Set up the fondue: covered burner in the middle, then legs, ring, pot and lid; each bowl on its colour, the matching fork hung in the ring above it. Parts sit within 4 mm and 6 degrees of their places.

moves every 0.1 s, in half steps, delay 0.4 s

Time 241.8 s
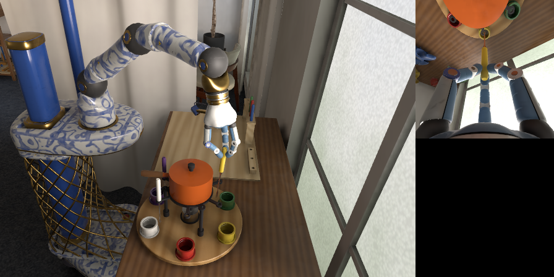C533 R518623423519597485593488535009t500487646i511507646m491506646e450567492

hold
R500502500499500498500
R502506499494500491500e496484521
R503510501492500490500
R500508504t501514493i486485490m507495496
R500508500
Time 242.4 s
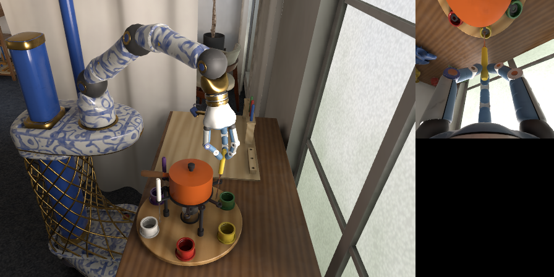C533 R518624423519597484593487535009t500487646i511507646m491506646e450567492

R499510498
R500510500
R499510503
R498510501
R500510500
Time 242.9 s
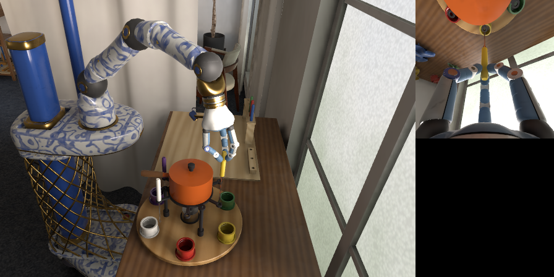C533 R518626423523595481592485536009t500486646i511507647m491506646e449564496

R500510500
R500510500
R500506500
hold
hold
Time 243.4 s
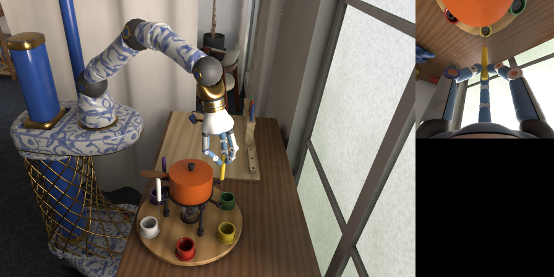C533 R518629423523595481592485536009t500486646i511507647m491506646e449564496

hold
R498518501
R498534501
R498546501
R498550501
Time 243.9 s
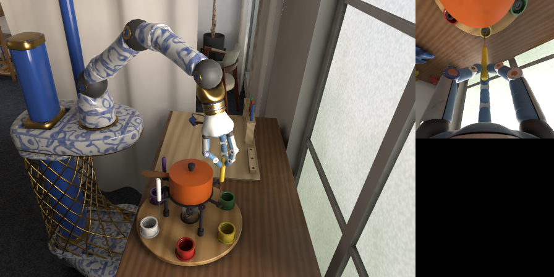C533 R518630423523595481592485536009t500486646i511507647m491506646e449565496

R498552501
R498554501
R499552503
R499548503
R498538501
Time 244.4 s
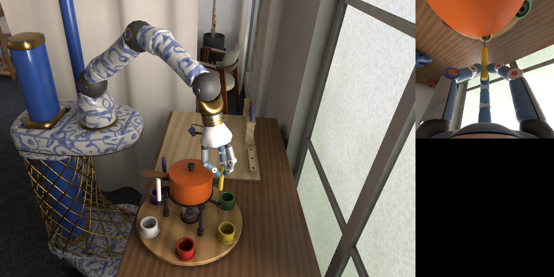C533 R518642423524595481592485536009t500486646i511507647m491506646e451566496

R497528499
R498514501
Rt501514492i486485489m506495496
Rt501514492
Rt501514493
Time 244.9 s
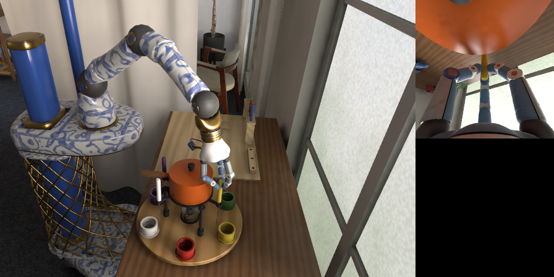C533 R517653424523595481592485536009t500486646i511506647m491505646e452569495

Rt501511495i489490493m504497498
Rt500504499i496496498m502499500
Rt500499500i501500500m499500500
Ri501500500m499501500
Rt500498499i502501499m498501499
Rt500498499i502501499
